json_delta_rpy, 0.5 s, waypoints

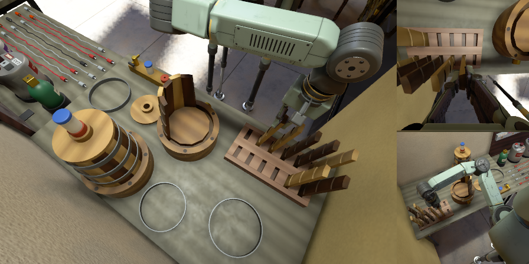R 577 246 185, -2 -10 -99, -18 -98 10, 11. Base. Camera 914 148 652, -41 -19 -89, -41 91 -1

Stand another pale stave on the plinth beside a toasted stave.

{"arm": {"position": {"x": 5.2, "y": -8.6, "z": 52.5}, "rotation": {"roll": 1.7, "pitch": -0.3, "yaw": 2.9}, "grip": 0.00}, "base": {"forward": -0.2, "left": 0.0, "turn_left": 0.0}}
